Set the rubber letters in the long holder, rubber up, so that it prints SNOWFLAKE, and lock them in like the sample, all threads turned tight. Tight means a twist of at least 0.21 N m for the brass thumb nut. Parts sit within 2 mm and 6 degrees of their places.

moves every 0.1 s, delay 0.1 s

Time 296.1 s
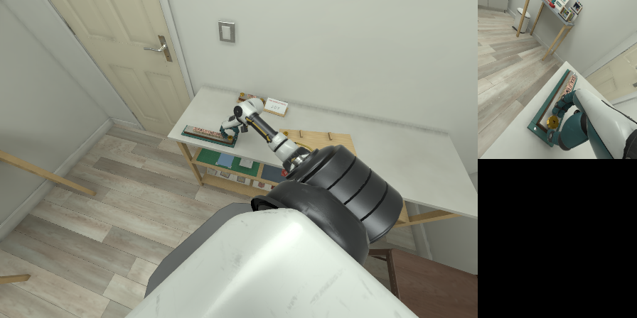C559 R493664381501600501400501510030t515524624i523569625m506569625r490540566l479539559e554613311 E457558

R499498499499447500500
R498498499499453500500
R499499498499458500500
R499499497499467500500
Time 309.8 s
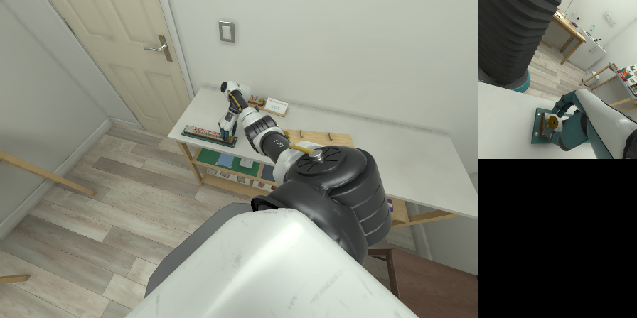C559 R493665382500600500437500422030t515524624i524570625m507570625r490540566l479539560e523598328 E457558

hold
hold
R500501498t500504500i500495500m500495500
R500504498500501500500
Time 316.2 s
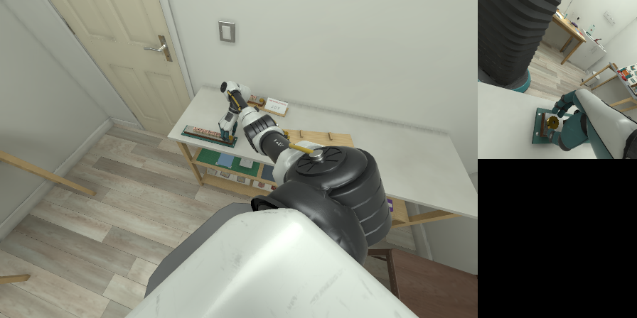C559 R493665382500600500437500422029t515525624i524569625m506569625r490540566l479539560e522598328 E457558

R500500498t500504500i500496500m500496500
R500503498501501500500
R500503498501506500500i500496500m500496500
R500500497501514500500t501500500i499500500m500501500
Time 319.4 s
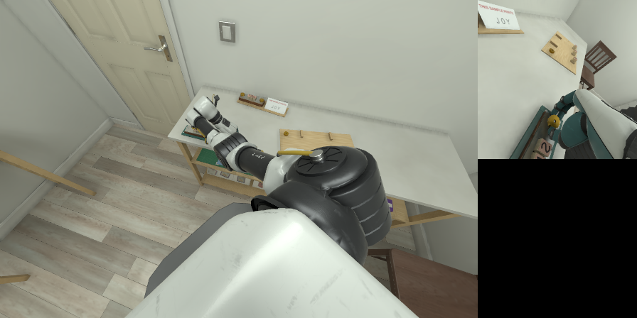C559 R493667381500600500597500476021t515528624i524565625m506564624r490543556l478542551e500603315 E457558

R500496499500496500500t501505499i500498500m500499500
R500494499500489500500t499500500i500501500m500501500
R500493499501473500500t499498500i500503500m500503500
R500492499501457500500t499497500i500503500m500503500
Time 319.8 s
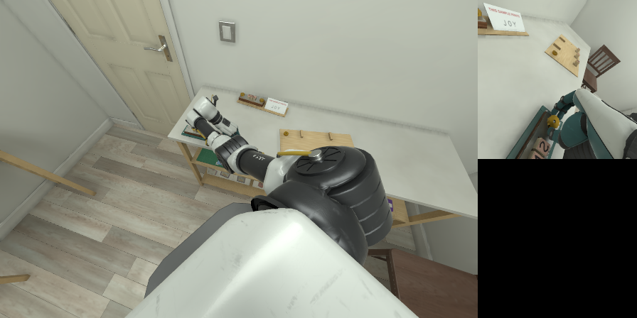C559 R493666381500600500599500485023t515527624i524566625m507565625r490543556l478542551e501605313 E457558

R500494497500446499500
R500495498500441499500i500502500m500502500r500498503l500499503
R500498498500440499500r500497504
R500499499501439500500m500502500r500498506l501498506
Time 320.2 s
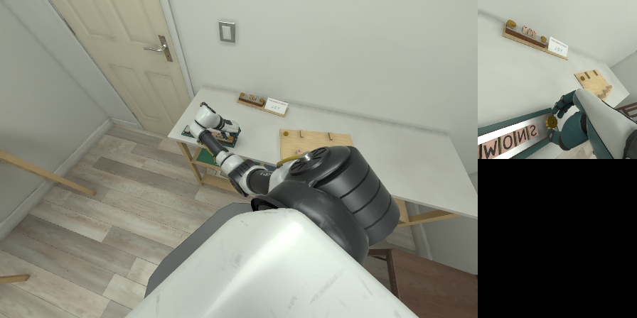C559 R493664382500600500584500553029t515525624i524569625m507568625r490542558l478541552e511619300 E457558

R500499499501440500500r500499503l501499503
R500498499501439500500r500500502l500500503
R500498499500440500500r500500502l500500502
R500498500500439501500
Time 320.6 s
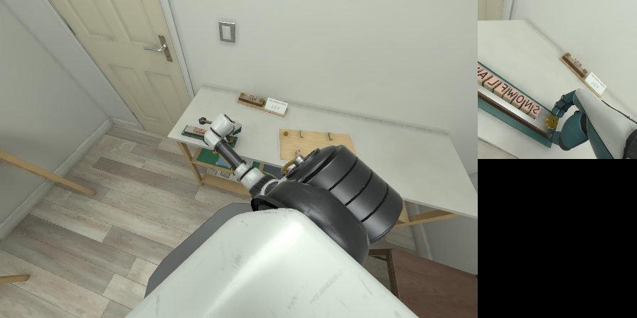C559 R493665382501600500510500599030t515524624i524569625m507570625r490540563l478540557e533628290 E457558

R499498500500440501500r500500502
R499498500500442501500r500500502l501500501
R499498499500445501500r500500502
R499498500499448501500
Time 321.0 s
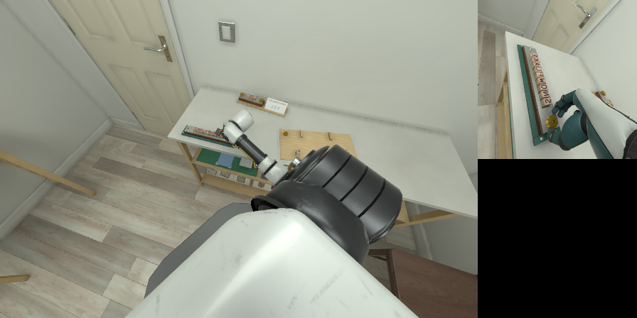C559 R493664382501600501444500583030t515524624i524569625m507570625r490540565l479540559e548625294 E457558

R500499499499450501500l500499501
R499498500499450501500
R499498500499450501500
R499498500499448500500
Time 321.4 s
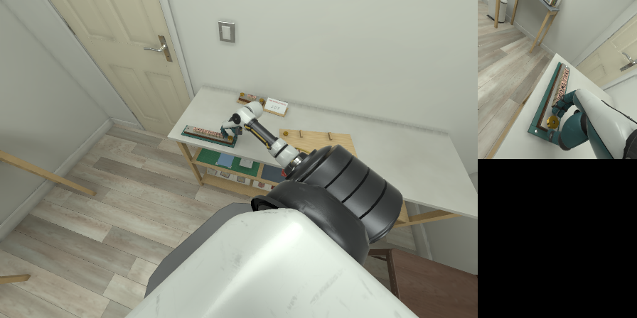C559 R493665381501600501404501530030t515524624i524569625m507570625r490540566l479539560e557616306 E457558

R500498500499447500500
R499498500499447500500
R498499499498450500500
R498500498498453500500
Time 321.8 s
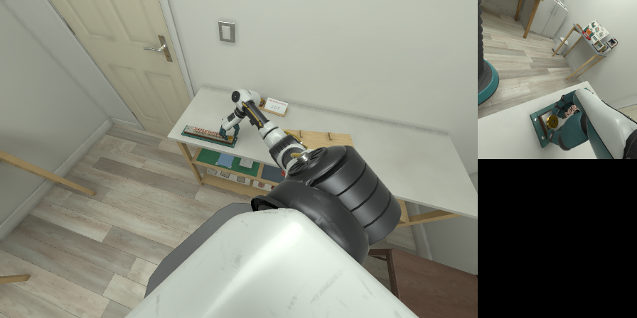C559 R493665382501600502411501454030t515524624i524569625m507570625r490540566l479539560e538608321 E457558

R499499497498467500500
R499497496499483500500
hold
hold
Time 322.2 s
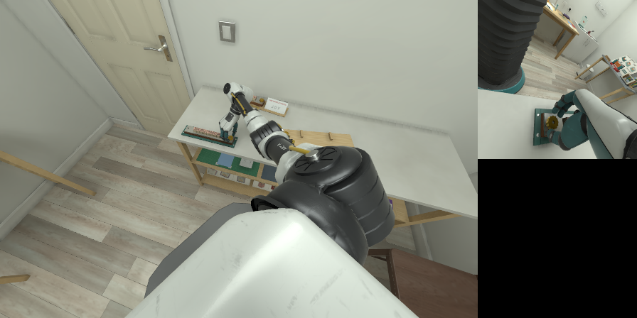C559 R493665381500600501429500430030t515524624i524569625m507570625r490540566l479539560e528602326 E457558

hold
hold
R499501499t500503500i500498500m500499501
R499503499500501500500t500505500i500495500m500496501
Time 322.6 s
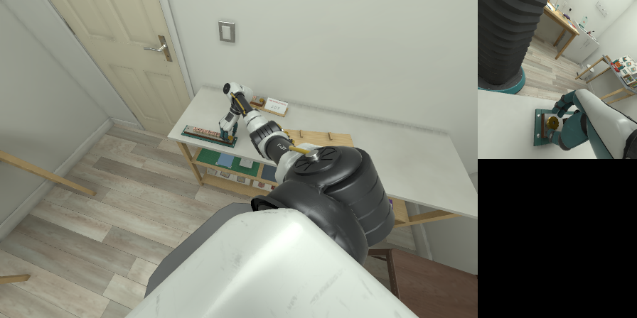C559 R493665381500600500429500430030t515524624i524569625m507570625r490540566l479539560e527602326 E457558

R500502499500506500500t500505500i500495500m500495500
R500500498500513500500t500501500i500499500m500499500
R501499498500527500500t501505499i499499500m500499499l500500499
R501499498500539500500t502510497i499496498m500497498r500500497l501500497
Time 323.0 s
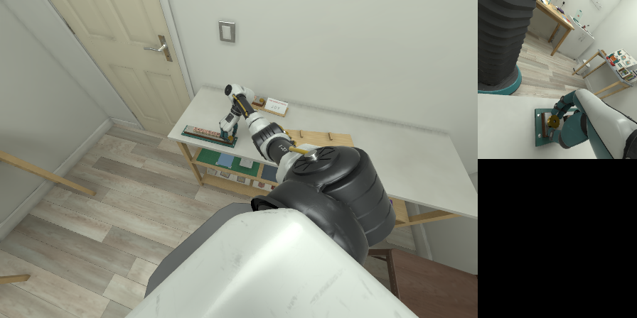C559 R493667382501600500421500438024t514527625i524566626m507566625r490540566l479539560e529603325 E457558

R501498498500548500500t502516496i499493498m499494498
R500497498500551501500t502514496m499494498r500500497l501501497
R499497498501552501500i499492498m500493498r500500497l501500497
R499497499501552501500t502514496i499491498l500500498
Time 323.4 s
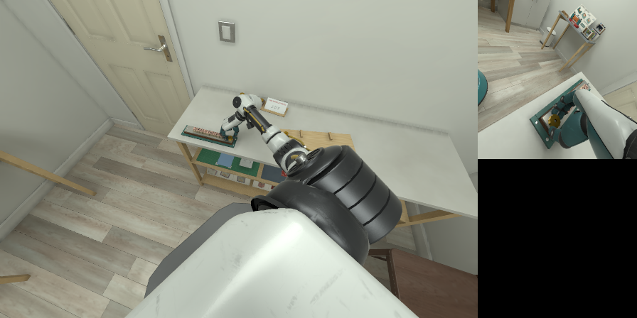C559 R493667381501600499400501496020t514530624i524566625m506565625r490540562l479540556e547612315 E457558

R498497499501551501500r500500497l500500498
R499498499501551501500r500501497l500500498
R499498499501551500500
R499498499501552500500t503514496r500501498l500501498
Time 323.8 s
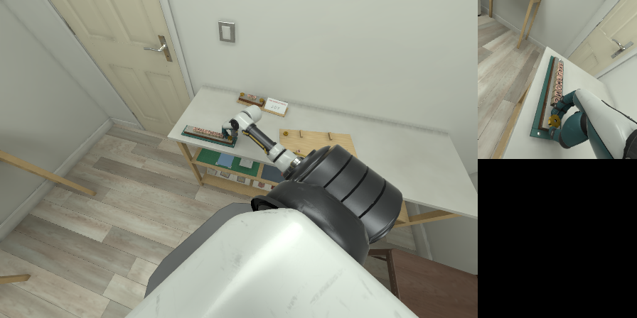C559 R493667381500600499420501560020t514530624i524565625m507565625r490540559l479539553e556619302 E457558

R499497500501554499500
R499498500501557499500
R499498500500560499500r499501499l500501499
R499498499501561499500
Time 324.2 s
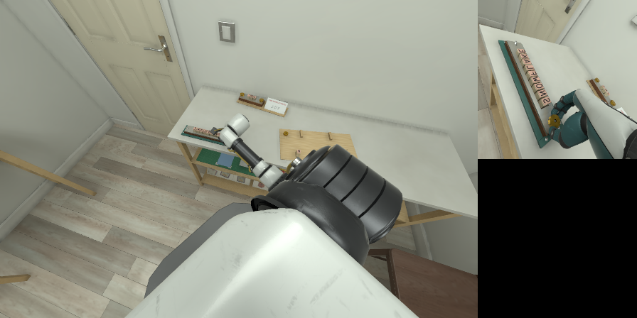C559 R493667382499600499481501598020t514530624i524565625m507565625r490541557l478540552e544626292 E457558

R499498499500561499500
R499498499500561498500t503513497i498492498r500501499l500501500
R499498499500562498500
R499498499500561498500
